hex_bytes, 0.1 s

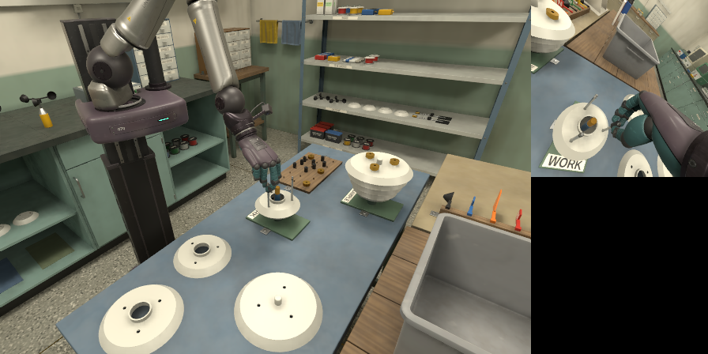R -6 427 670, 2 100 -3, 67 -4 -74, 5, tips 15 37 124, 23 57 125, 6 57 125, -10 42 56, -22 42 51. Base. Camera 577, -1 51 86, 100 3 0

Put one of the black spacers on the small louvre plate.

7FD7FA893800800800FFF800800800800800800800800800800800800800800800800800800
